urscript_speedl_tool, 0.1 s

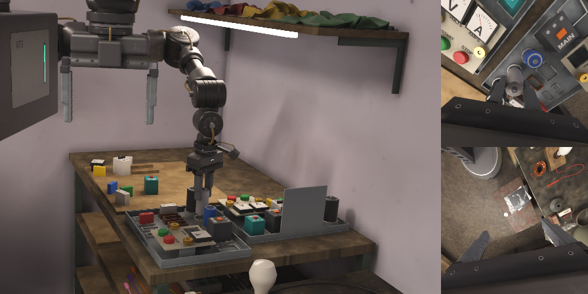R -157 179 851, 0 100 0, 99 0 17, 110. L -14 532 1523, 0 100 0, -59 0 -81, 33. Camera 628, 2 25 97, 100 -7 0

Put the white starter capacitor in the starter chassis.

speedl(in_tool([0.000, 0.000, 0.000, 0.00, 0.00, 0.00]), a=5) # right
rq_move(0) # right
speedl(in_tool([0.005, -0.005, 0.006, 0.00, 0.00, 0.00]), a=5) # left
rq_move(204) # left
